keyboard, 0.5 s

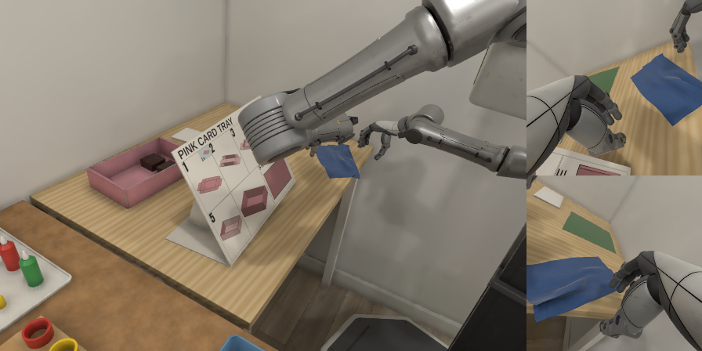R 420 564 1091, -17 97 16, -57 -23 79, 55, tips 13 15 134, 25 86 135, 7 87 136, -12 87 132. L 194 516 981, 0 100 9, 7 9 -99, 22, tips 15 -31 134, 24 -69 135, 6 -69 135, -12 -70 132. Base. Camera 630, 4 54 84, 100 -7 0

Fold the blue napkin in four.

R> a1 w2 e3 z2 L> w1 x2 thumb 1 2 1 index 0 -1 1
